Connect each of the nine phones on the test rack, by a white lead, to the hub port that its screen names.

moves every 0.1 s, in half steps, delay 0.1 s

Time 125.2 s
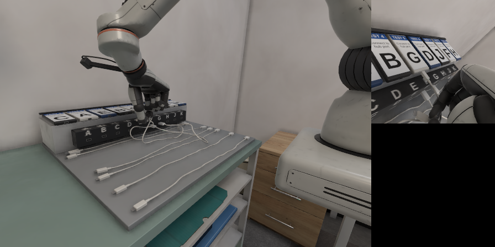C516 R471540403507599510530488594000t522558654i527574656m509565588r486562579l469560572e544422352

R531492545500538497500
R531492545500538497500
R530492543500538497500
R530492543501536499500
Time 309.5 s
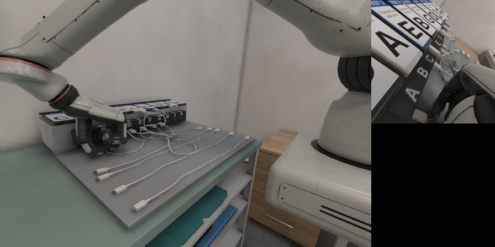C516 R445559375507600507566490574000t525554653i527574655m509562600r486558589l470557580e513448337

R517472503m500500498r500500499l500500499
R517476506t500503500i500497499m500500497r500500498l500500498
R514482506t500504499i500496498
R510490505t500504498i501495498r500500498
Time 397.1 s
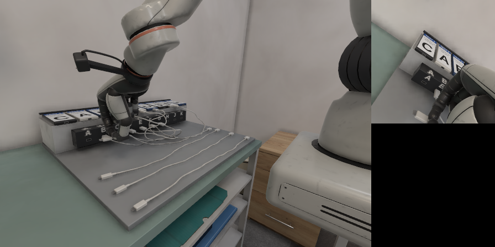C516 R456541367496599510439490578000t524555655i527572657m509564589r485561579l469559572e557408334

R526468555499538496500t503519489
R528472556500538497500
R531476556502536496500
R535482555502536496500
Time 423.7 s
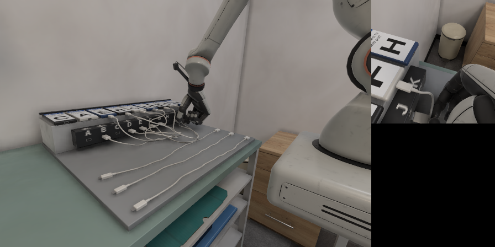C516 R498554447451587504564532570000t522557653i526577657m509562601r486558590l470556581e559414366

Rt502491502i499508500m500500503r500500503
Rt504491502i499507500m500500503r500500503l500500502
Rt506492503l501499502
Rt509495503i500501500
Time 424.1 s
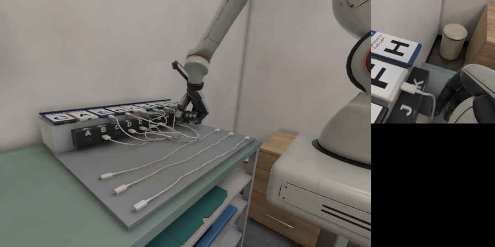C516 R497553448451587505563532571005t517547653i525586656m509561605r486557594l470556584e559414366

Rt511498503i500499500
Rt513499503
Rt514499503
R490494507t515500502
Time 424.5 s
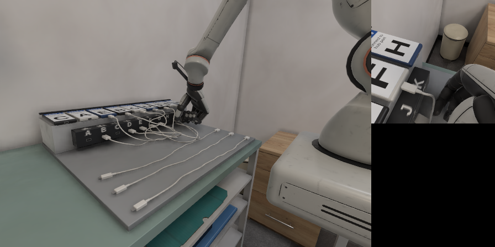C516 R497553448451587504563532571006t519546654i525585656m509561605r486557594l470555585e559414366

R491490508t515501502
R493482510t515501502
R495476510t515502501
R505468506t515503501
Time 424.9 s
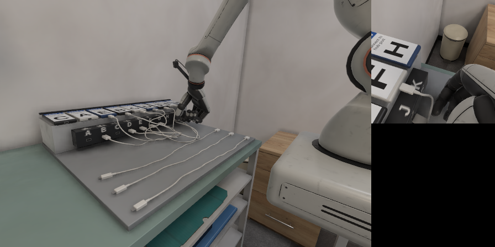C516 R498551448450587505562532571006t527546656i525585656m509561605r486557594l470555585e561413365

R516466499
R526478487500500494500t498502499
R523488478500498489500t491501499
R529490464498498480500t489500498
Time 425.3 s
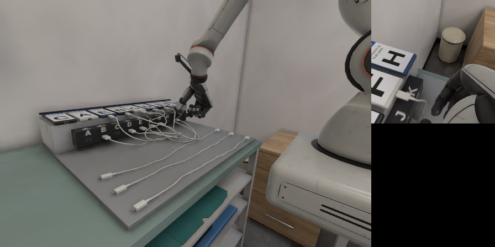C516 R502546446454589505563529572003t532549656i525585656m509561605r486557594l470555585e564410361

R538488453499496473500
R537484455501494469500
R529486464500494467500
R505486490500494467500
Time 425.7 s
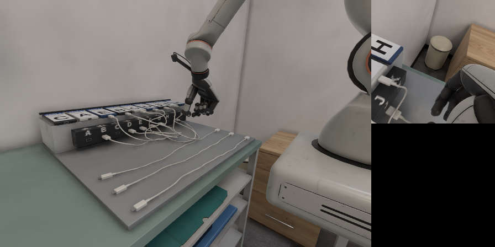C516 R510544438471596504566517574003t525549654i525585656m509561605r486557594l470555585e566408357

R480488516500494465500
R462498530501494466500
R458510528502496470500
R467518517501496477500
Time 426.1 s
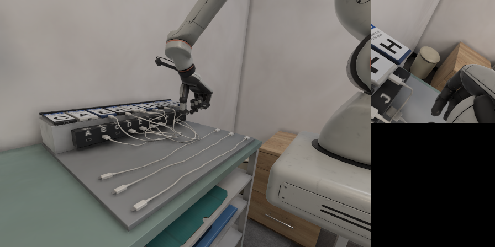C516 R505543442498600503565499576003t525549654i525585656m509561605r486557594l470555585e553415362

R480518505500496486500
R493510501
hold
R500498500501500501500
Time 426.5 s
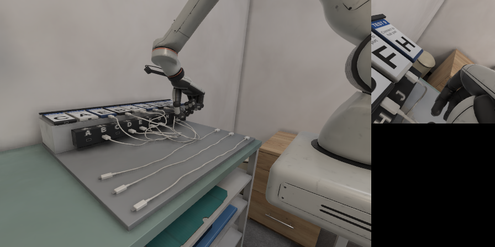C516 R503546443505600503563495577003t525549654i525585656m509561605r486557594l470555585e548419364

hold
R500500500
R494502503
R487506507
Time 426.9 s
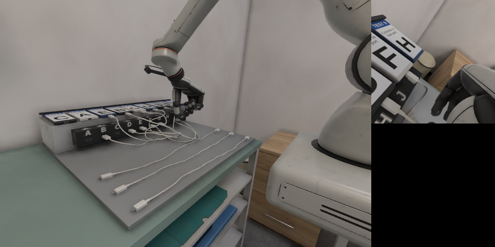C516 R502546443504600504563494577003t525549654i525585656m509561605r486557594l470555585e547419364

R483512508
R483518508
R489516505
R497514503
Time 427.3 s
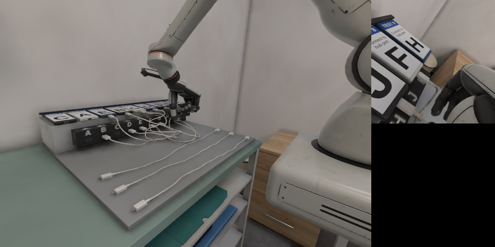C516 R498550445505600503563494577003t525549654i525585656m509561605r486557594l470555585e544423366

R500510500
R501510499
hold
R503500500
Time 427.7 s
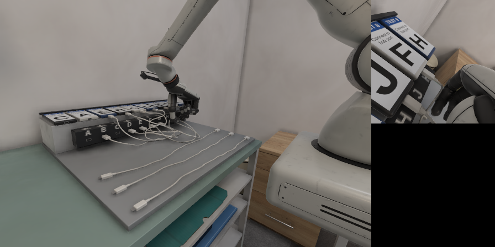C516 R498552445504600504563494577003t525549654i525585656m509561605r486557594l470555585e543424367

hold
Rt500504500i501495500
hold
Rt500504500
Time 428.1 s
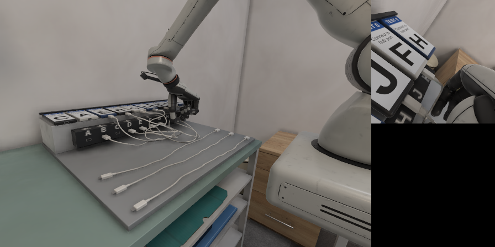C516 R498552445504600504563494577000t525552654i526582657m509561605r486557594l470555585e543423367

Rt499503500i500495500
Ri500495500
Rt500503500i500495500
Rt501504500i501495499
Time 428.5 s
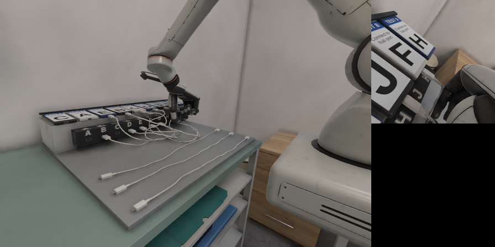C516 R498552445504600504563494577000t524554654i526577657m509561605r486557594l470555585e543423367

Ri501495499
Rt500504500i500500499
Rt500504500
Rt500504500
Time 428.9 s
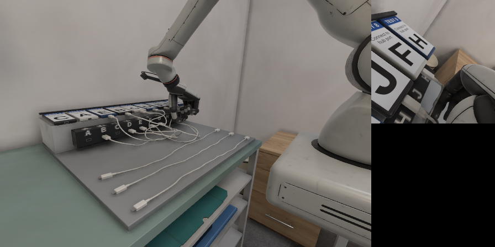C516 R498552445504600504563494577000t524558655i526577657m509562605r486557594l470555585e543423367

Rt500504500
Rt500505500i500499500
Rt501505497i501494497m499500499r500500498l500501498
Rt502508495i502490495m500499495r500500496l501500496
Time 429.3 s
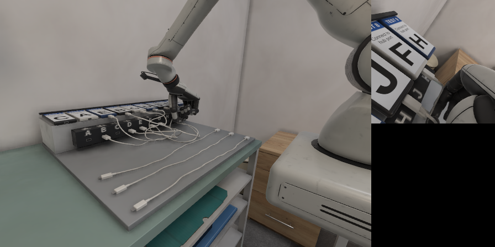C516 R498552445504600504563494577000t524561656i526578658m509562605r486557594l470555585e543423367

Rt502509494i502489494
Rm500500495r500500496l501501496
Ri502490495m500500495r499500496l501501496
Rr499500496
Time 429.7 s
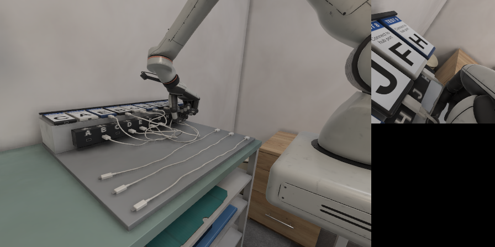C516 R498552445504600504563494577000t524560655i526577657m509561599r486557588l471556579e543423367

Rm500500496r500501496l500501497
R501500501m500500496r500501496l500501497
R503502503
R504502504t502511494i502489494m500500496r499501496l500501497
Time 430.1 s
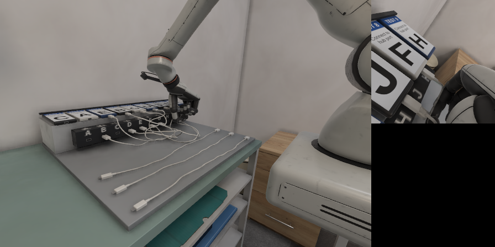C516 R498552445504600504563494577000t524560655i526577657m509561593r486558584l470557575e543424367

R503502506t502513493i502487493m500501497
Rt503515491i503485491r500501497l500501498
R498500504t503517490i503483490m500502498r500502498l500501498
R496498507t504519489i504481489
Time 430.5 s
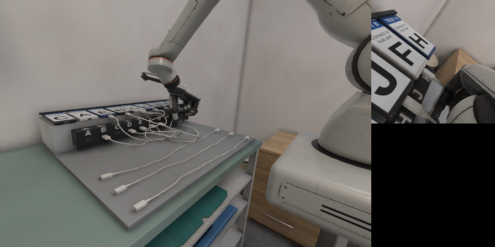C516 R499553445504600503564494577000t524560655i528577658m509562590r486559581l469559573e543424368

R491498508t504520488i503480488r499502499
R487496509
R488498508
hold
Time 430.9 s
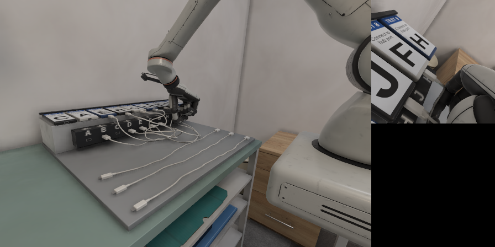C516 R498553446505600503564494577000t522560656i526576658m509563589r485561580l469559572e542425368

R490496510
hold
hold
R491496505
R496496504
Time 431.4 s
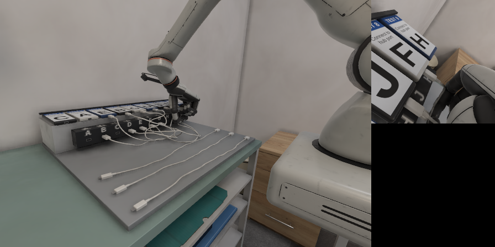C516 R498553446504600503564494577000t522560656i526576658m509563589r485561580l469559572e542425368

R496496504t504513491i503487491m500500503r500499502l501499502
Rt503499497i501499496m500499506r500499505l501497508
Rt502489500i499507499m499498514r500499509
Rt502488501i499509500r500498507l501498510
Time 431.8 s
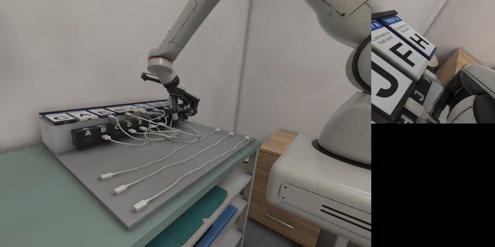C516 R498553446504600504564494577000t523559654i527577656m509563594r486559583l469557577e542425368

Rt502488501i498509501r500499503l501499506
Rt503491500i499506501m500500503r500500503
Ri500501500m500501502r500500503
Ri500499500
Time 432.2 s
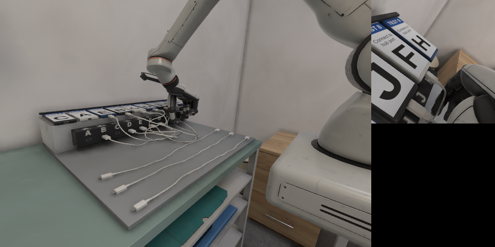C516 R497553447504600504563494577007t525546655i525587657m509561604r486558590l470555584e542425368

Rt501500500i500498500r500500502
Rt500501500m500500501r500499502
R503496497t500502500
R503492497t500503500
R504484496r500500501
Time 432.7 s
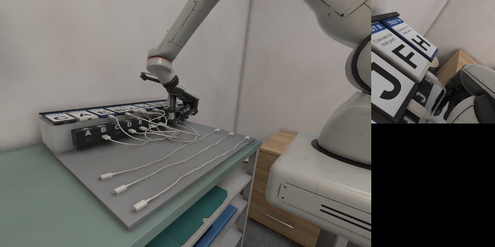C516 R498552447504600504563494577007t525546654i525586657m509562605r486557593l470555584e543424368

R509476495t499503500
R515470489
R519470485t499502500
R516478488500506500500
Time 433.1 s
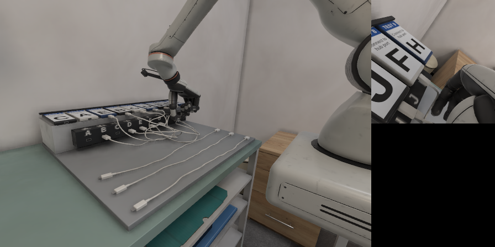C516 R500547445504600504563494577004t524549655i525586657m509562605r486557594l470555584e546420365

R514490492499512499500
R516496491500520497500
R523496487501530499500
R527496483501534499500
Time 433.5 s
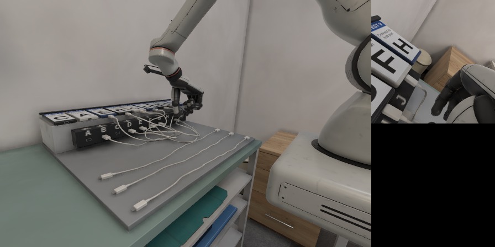C516 R503545443505600504572494569003t524549655i525586657m509562605r486557594l470555584e546421365

R529494484502536496500t500499500
R529496484502536496500
R529496484500536497500
R530496483500536497500
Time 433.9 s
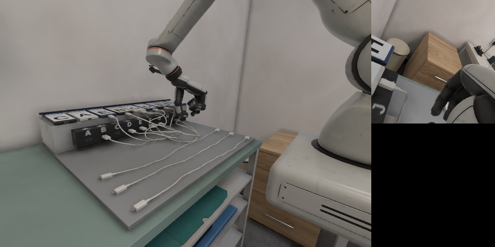C516 R508544439508600504586492550004t524549655i525586657m509562605r486557594l470555584e545422366

R530496483500536497500
R530498485500536497500
R530500488500536497500
R530502491500536497500
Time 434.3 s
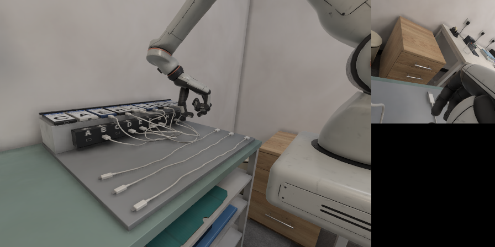C516 R515544435510599502597490521004t524548655i525586657m509562605r486557594l470555584e544424370

R531502493499536496500
R534504493497536497500
R534504493499536499500
R533504491500536497500
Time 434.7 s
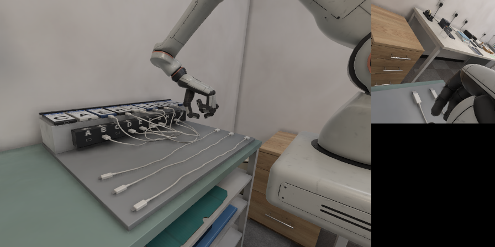C516 R521544434512599499599488497004t524548655i525586657m509562605r486557594l470555584e544426373

R533504491499536496500
R531504493497536497500
R531506495499536499500
R526510498500536497500
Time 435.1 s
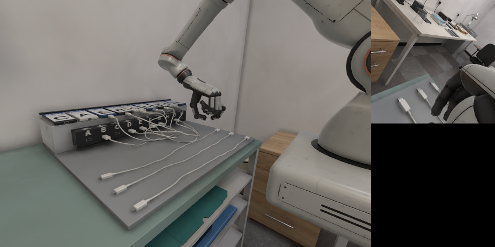C516 R528545432513599495595486471004t524548655i525586657m509562605r486557594l470555584e546428378

R518514502500536497500
R510516507499534499500
R505518511497532500500
R503516509499524499500
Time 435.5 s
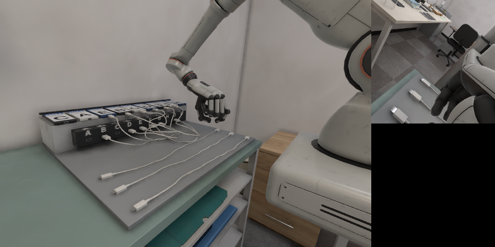C516 R532549432513599491581484444004t524548655i525586657m509562605r486557594l470555584e548434387

R503510506500514500500
R501504501500506500500
hold
hold
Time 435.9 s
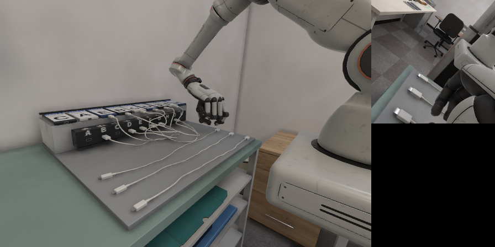C516 R532551433513599489575483436004t524548655i525586657m509562605r486557594l470555584e548437389

hold
R507508504
R511520512
R515532516
R515534513501498501500
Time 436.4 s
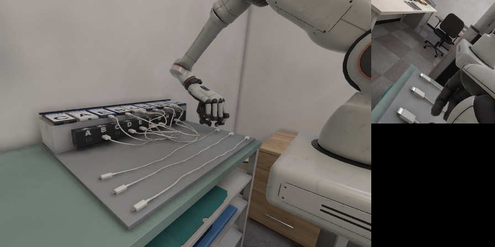C516 R533554435513599489575483436004t524548655i525586657m509562605r486557594l470555584e548439392

R510530507
R504524502
R501516499
R503514497
